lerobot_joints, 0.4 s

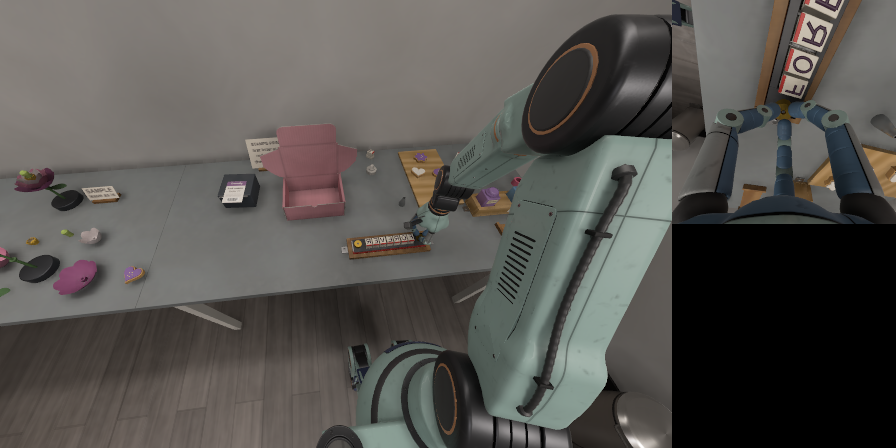R joints 16 27 121 4 25 -8, 382 -116 53, 0 -1 -100, 98 -20 0, 13, tips 0 -13 145, 12 8 147, -13 8 146. Torso joints 283. Base. Head -6 57. Camera 39 204 700, 54 -5 -84, -10 -100 0
{"j1.pos": 15.9, "j2.pos": 26.8, "j3.pos": 120.7, "j4.pos": 3.9, "j5.pos": 25.5, "j6.pos": -7.5, "grip.pos": 9, "thumb_x.pos": 0.0, "thumb_y.pos": -13.4, "thumb_z.pos": 145.4, "index_x.pos": 12.3, "index_y.pos": 7.6, "index_z.pos": 146.7, "middle_x.pos": -12.7, "middle_y.pos": 8.0, "middle_z.pos": 146.0, "t1.pos": 283.2, "forward.pos": 0.0, "left.pos": 0.0, "turn_left.pos": 0.0, "pan.pos": -5.6, "tilt.pos": 57.4}

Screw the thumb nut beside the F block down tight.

{"j1.pos": 16.0, "j2.pos": 29.1, "j3.pos": 119.9, "j4.pos": 4.9, "j5.pos": 24.3, "j6.pos": 10.8, "grip.pos": 0, "thumb_x.pos": 0.0, "thumb_y.pos": -10.1, "thumb_z.pos": 143.9, "index_x.pos": 4.5, "index_y.pos": 2.7, "index_z.pos": 142.6, "middle_x.pos": -6.6, "middle_y.pos": 3.6, "middle_z.pos": 142.6, "t1.pos": 282.2, "forward.pos": 0.1, "left.pos": -0.1, "turn_left.pos": 0.0, "pan.pos": -5.6, "tilt.pos": 57.4}
